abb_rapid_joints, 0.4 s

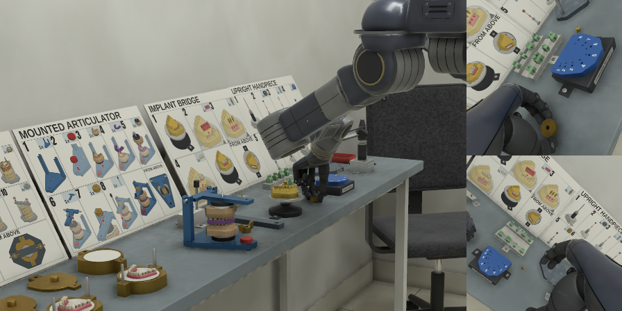R joints 98 67 -61 109 78 -86 -4, 386 -437 237, 0 0 -100, 100 9 0, 68, tips 15 5 124, 23 88 125, 6 88 125, -10 41 66, -21 40 59. L joints -18 60 -83 66 27 -64 63, 442 -220 18, 0 0 -100, -86 50 0, 25, tips 15 -26 124, 24 -67 125, 6 -67 125, -10 -40 66, -22 -39 59. Torso joints 580. Base. Camera -436 1566 521, 52 -83 -19, -85 -53 -2
T_ROB_R: MoveAbsJ [98.3,67.3,-60.8,108.6,77.7,-86.2,-4.5], vmax, fine, tool0;
T_ROB_R: g_MoveTo 68.4;
T_ROB_R: Set_thumb [15.3,4.7,124.2];
T_ROB_R: Set_index [23.3,87.8,125.3];
T_ROB_R: Set_middle [6.1,88.4,125.4];
T_ROB_R: Set_ring [-9.8,40.5,65.8];
T_ROB_R: Set_little [-20.9,39.6,59.4];
T_ROB_L: MoveAbsJ [-17.6,60.0,-82.9,66.0,27.4,-63.6,62.7], vmax, fine, tool0;
T_ROB_L: g_MoveTo 25.3;
T_ROB_L: Set_thumb [15.0,-26.5,124.3];
T_ROB_L: Set_index [23.8,-66.7,125.4];
T_ROB_L: Set_middle [6.5,-66.7,125.1];
T_ROB_L: Set_ring [-9.8,-40.0,66.2];
T_ROB_L: Set_little [-21.7,-38.6,59.3];
Set_torso [580.4];
Set_base [0.0,0.0,0.0];

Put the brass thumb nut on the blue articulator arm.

T_ROB_R: g_MoveTo 68.7;
T_ROB_R: Set_thumb [15.4,5.1,124.2];
T_ROB_R: Set_middle [6.0,88.6,125.4];
T_ROB_R: Set_little [-20.7,39.6,59.5];
T_ROB_L: MoveAbsJ [-17.2,60.6,-82.2,68.0,27.1,-66.0,63.8], vmax, fine, tool0;
T_ROB_L: g_MoveTo 4.9;
T_ROB_L: Set_thumb [17.0,-48.4,117.4];
T_ROB_L: Set_index [22.5,-56.7,122.0];
T_ROB_L: Set_middle [5.5,-57.2,120.9];
T_ROB_L: Set_ring [-9.8,-40.1,61.5];
T_ROB_L: Set_little [-20.8,-39.7,55.8];
Set_base [-0.1,0.1,0.0];
